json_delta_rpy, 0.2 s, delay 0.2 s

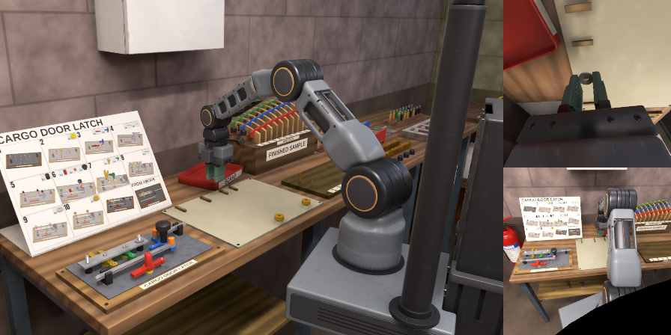R 574 -210 71, 1 -1 -100, -99 17 -1, 20. Base. Camera -83 941 562, 40 -86 -33, -90 -43 3

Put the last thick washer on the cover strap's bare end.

{"arm": {"position": {"x": 0.2, "y": 32.7, "z": 7.2}, "rotation": {"roll": -0.1, "pitch": -0.1, "yaw": 5.4}, "grip": 0.00}}
